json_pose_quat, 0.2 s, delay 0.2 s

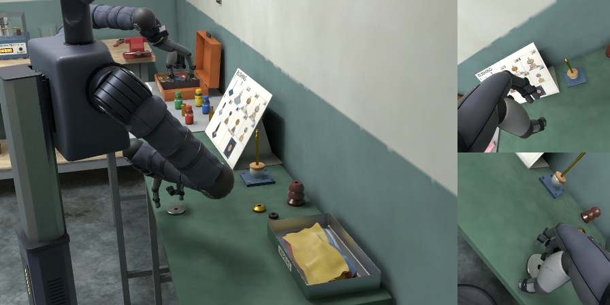R 287 51 28, 1 0 -100, 100 5 1, 43, tips 15 8 125, 15 89 125, 7 44 75, -10 40 66, -22 39 59. L 422 199 363, 0 -5 -100, -100 0 0, 33, tips 16 -22 125, 24 -71 126, 6 -71 126, -10 -40 66, -22 -39 59. Base. Camera -378 -1454 843, 47 80 -37, 86 -51 -2
{"right": {"position": [0.287, 0.051, 0.028], "rotation": [0.003, 0.691, 0.723, 0.002], "gripper": 0.043, "thumb": [0.015, 0.008, 0.125], "index": [0.015, 0.089, 0.125], "middle": [0.007, 0.044, 0.075], "ring": [-0.010, 0.040, 0.066], "little": [-0.022, 0.039, 0.059]}, "left": {"position": [0.422, 0.199, 0.363], "rotation": [0.019, 0.708, -0.705, 0.016], "gripper": 0.033, "thumb": [0.016, -0.022, 0.125], "index": [0.024, -0.071, 0.126], "middle": [0.006, -0.071, 0.126], "ring": [-0.010, -0.040, 0.066], "little": [-0.022, -0.039, 0.059]}, "base": [0.000, 0.000, 0.000]}

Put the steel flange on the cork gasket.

{"right": {"position": [0.290, 0.041, 0.029], "thumb": [0.015, 0.007, 0.125], "index": [0.015, 0.087, 0.126], "little": [-0.021, 0.039, 0.059]}, "left": {"position": [0.422, 0.198, 0.363], "gripper": 0.034, "thumb": [0.015, -0.022, 0.125], "little": [-0.021, -0.039, 0.059]}}
